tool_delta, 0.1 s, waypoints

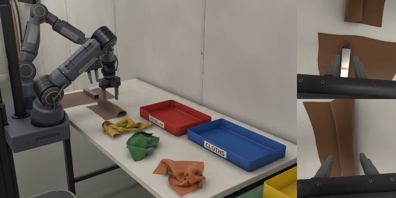R -222 636 1846, 0 100 0, 83 0 55, 62. L -337 582 2029, 8 100 5, -83 10 -55, 30. Base. Camera 1504, -1 33 94, 100 2 0

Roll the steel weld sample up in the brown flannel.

R500499508 L500501500501500500501 B499500500
